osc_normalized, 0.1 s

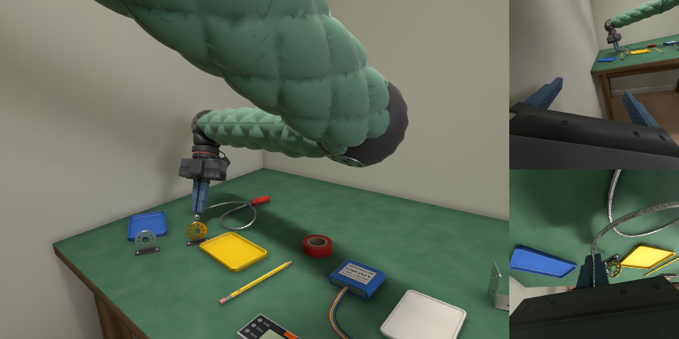R 708 -431 849, -41 23 -88, -49 -87 0, 5. L 408 173 909, 69 -72 -7, -67 -60 -43, 110. Camera -65 -431 1171, 94 -18 -29, -20 -98 -5

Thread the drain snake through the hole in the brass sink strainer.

[0.004, -0.010, 0.014, -0.002, -0.006, 0.000, 1.00, 0.000, 0.000, 0.000, 0.000, 0.000, 0.000, -1.00]
